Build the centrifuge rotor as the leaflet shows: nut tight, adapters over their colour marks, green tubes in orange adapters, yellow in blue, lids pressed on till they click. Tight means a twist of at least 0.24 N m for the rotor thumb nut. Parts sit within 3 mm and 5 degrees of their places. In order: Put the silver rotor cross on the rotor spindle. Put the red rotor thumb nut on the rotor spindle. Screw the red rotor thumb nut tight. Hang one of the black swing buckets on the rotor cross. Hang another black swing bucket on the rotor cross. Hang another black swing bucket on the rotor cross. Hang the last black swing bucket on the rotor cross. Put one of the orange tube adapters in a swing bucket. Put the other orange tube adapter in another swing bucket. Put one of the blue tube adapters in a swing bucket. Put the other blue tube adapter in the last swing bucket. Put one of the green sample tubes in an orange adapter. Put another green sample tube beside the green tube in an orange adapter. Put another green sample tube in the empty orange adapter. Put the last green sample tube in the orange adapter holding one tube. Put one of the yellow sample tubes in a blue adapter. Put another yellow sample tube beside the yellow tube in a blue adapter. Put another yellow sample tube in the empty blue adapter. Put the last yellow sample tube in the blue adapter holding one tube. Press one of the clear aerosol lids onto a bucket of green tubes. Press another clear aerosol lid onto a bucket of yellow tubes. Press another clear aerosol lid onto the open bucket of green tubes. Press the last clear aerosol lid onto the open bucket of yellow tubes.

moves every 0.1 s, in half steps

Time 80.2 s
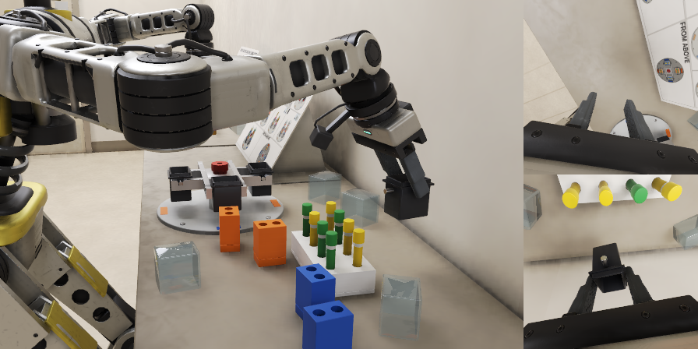C516 R554559436547587517465500593045e479519375 L464553573500600500591500459046e400507606

R420476589
R417484593500504502500e522492526
R417486595500506502500e529492537
R419488593500506500500e534492547
R419488593502506500500
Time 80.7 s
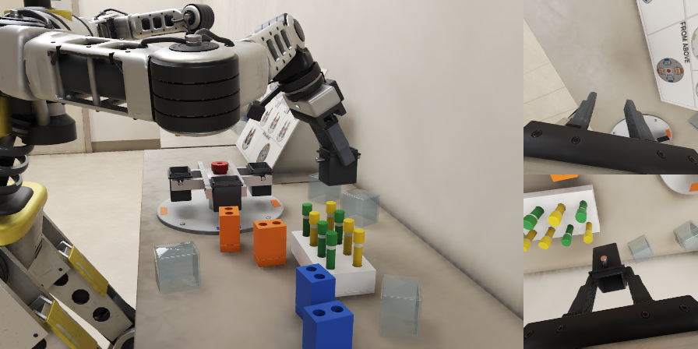C516 R532555461548587515469501595045e485517383 L464554573500600500591500459046e400507606

R417486593502506500500
R417484593500506500500
R417488593
R417488593500504502500
R417486591500506502500e526482611
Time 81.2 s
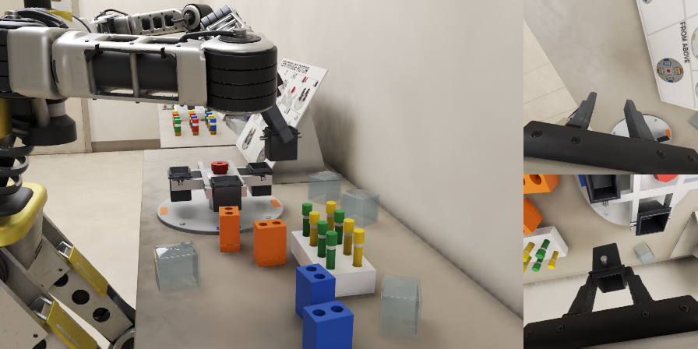C516 R509551486548587513474500597045e495516406 L464553573500600500591500459046e401507606

R417486593500506500500e516460614 Le500498500
R419486593500506500500e503438617
R419488591502504500500e489428618
R420500589502504500500e480450615
R422508585502504500500e472474612
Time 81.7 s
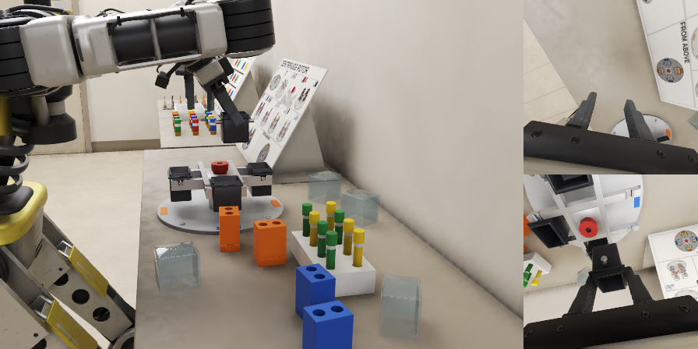C516 R487549511549587510479500598045e494502439 L464553573500600500591500459046e401507606

R435530570e474508592
R453546552500502500500e478522568
R475552530
R489546513
R496528502
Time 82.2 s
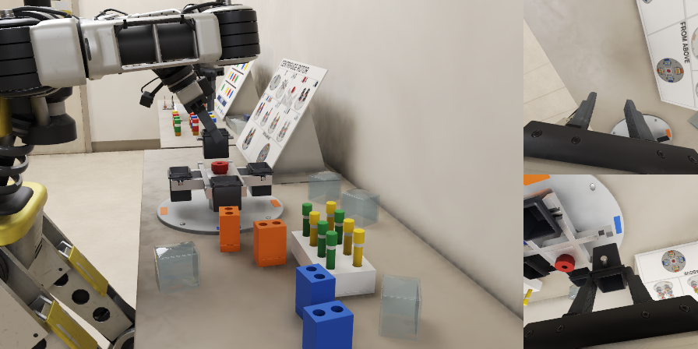C516 R478561521549587509481500598045e489506455 L464553573500600500591500459046e400507606

R498510500
hold
hold
R502504500
R502510498
R500516498
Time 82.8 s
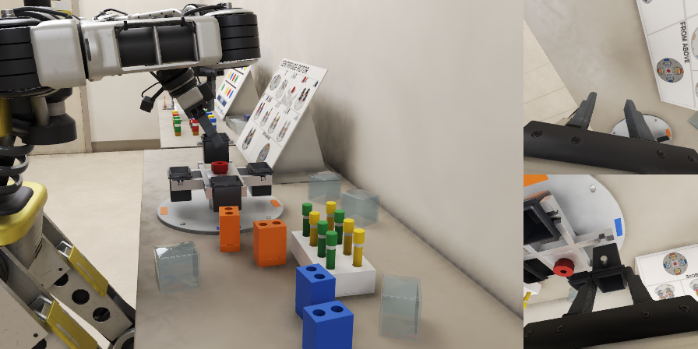C516 R478563521549587509481500598045e489507455 L464553573500600500591500459046e400507606

R500522500
R500532500
R500540500
R498538500
R500534500
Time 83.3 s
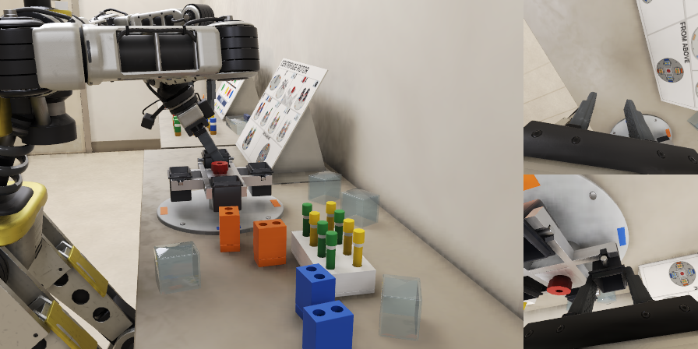C516 R478572521549587510481500598045e489512456 L464553573500600500591500459046e400507606

R500522500
R500512500
hold
R500502500
hold
hold
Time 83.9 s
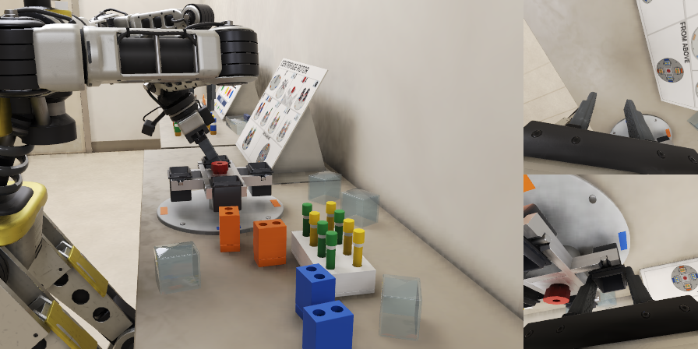C516 R478575521549587510481500598045e489514456 L464553573500600500591500459046e400507606

R500500500500500500514
R500500500500500500511
hold
hold
R500496500
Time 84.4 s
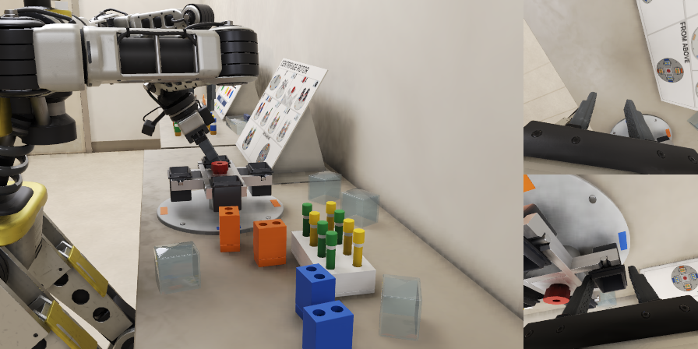C516 R478575521549587510481500598056e489514456 L464553573500600500591500459046e400507606

R500474500
R500452498
R501448488500502504500
R504456474499502506505
R509468443497502512500
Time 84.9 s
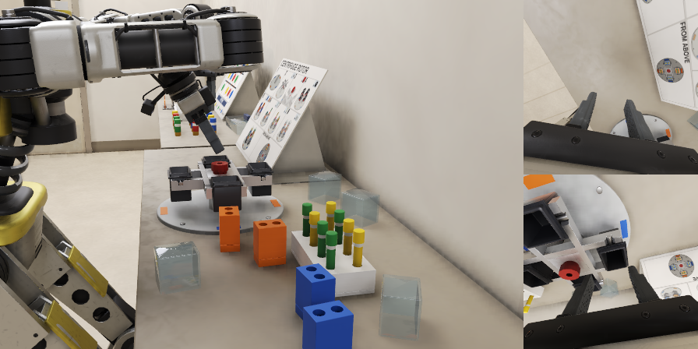C516 R479564517546588509481500598062e491509452 L464553573500600500591500459046e400507606

R514480411496504518500
R518492389496504522500
R517500381496504526500
R517506379495506530500
R517508377495506532500
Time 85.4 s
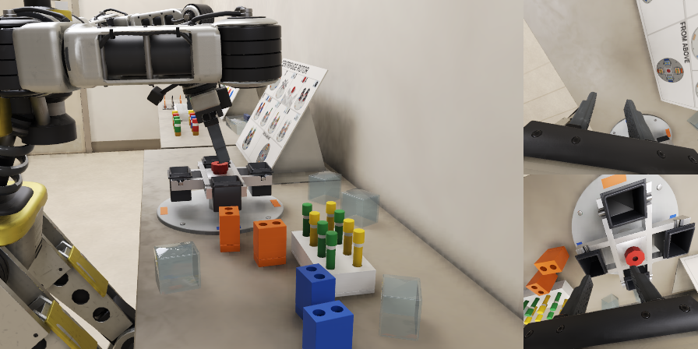C516 R484562486525597504486499599061e497510421 L464553573500600500591500459046e400507606

R515510377495506532504
R515514381495506530500
R514528395496506526497
R512540413496504520500e458516410
R507544442497502514500
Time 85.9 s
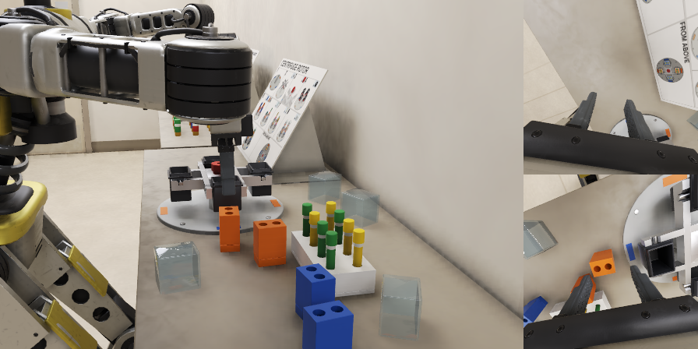C516 R487569459502600501490499600063e488516388 L464553573500600500591500459046e400507606

R503540472497502508500
R501524490
R502508496
hold
hold
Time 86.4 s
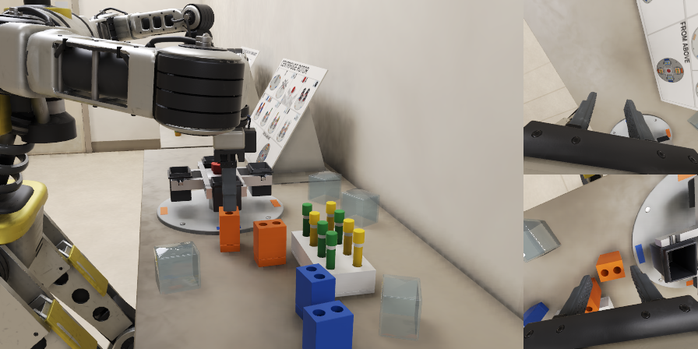C516 R488574456500600500491500600063e485518384 L464553573500600500591500459046e400506606

R500512502
R500524502
R500526500
R500522500
R500514500
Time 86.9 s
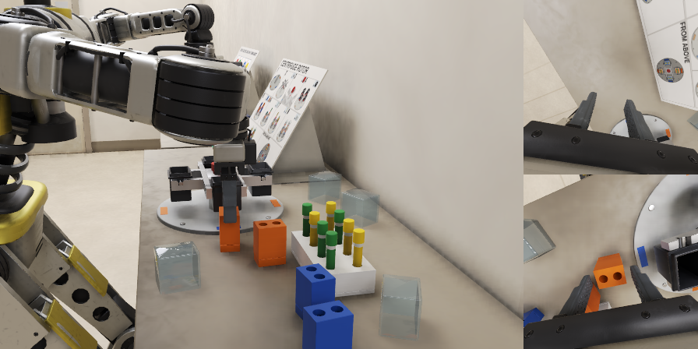C516 R488579456500600500491500600063e485520384 L464553573500600500591500459046e400506606

R500508500500500500460
R500502500500500500460
R500500500500500500460
R500500500500500500490
R500496500500500500490
R500474500500500500490
